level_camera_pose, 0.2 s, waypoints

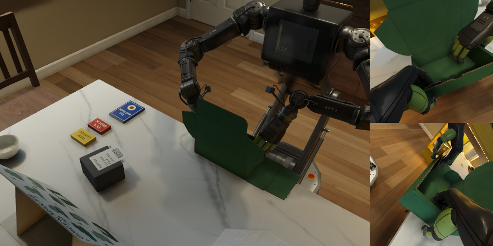R 95 944 1029, -11 99 -11, 80 2 -60, 50, tips 15 15 124, 21 80 125, 4 79 126, -12 79 121, -28 81 109. L 281 912 988, -25 94 23, 60 -3 80, 18, tips 13 -34 121, 21 -67 124, 4 -68 123, -12 -70 122, -28 -72 109. Base. Camera 1713, 0 64 77, 100 -1 0
R524736507489599489580502440050t500500500i500500500m500500500r500500500l500500500 L570728497475594523560497580018t500500500i500500500m500500500r500500500l500500500 B500500500

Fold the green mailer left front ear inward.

R524740508486599491580506440060i502521499 L570728497475594523560497580088t501542503i500451496m500465503r500471501l499470495
